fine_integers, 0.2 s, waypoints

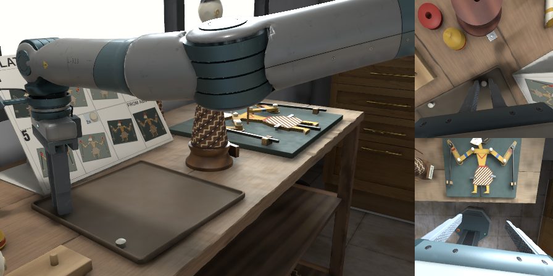R 416 -112 286, 0 0 -100, 0 -100 0, 128. L 632 657 21, 0 0 -100, 96 -29 0, 28. Base. Camera -10 1003 365, 61 -73 -31, -76 -65 0
41603,-11215,28603,31394,-5,-27,12800,63151,65680,2071,-25192,-18761,-24,2795,0,0,0

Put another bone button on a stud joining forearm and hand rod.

41603,-11228,28603,31401,-7,-31,12800,63100,65643,2004,-25195,-18758,-31,0,-2,-7,2
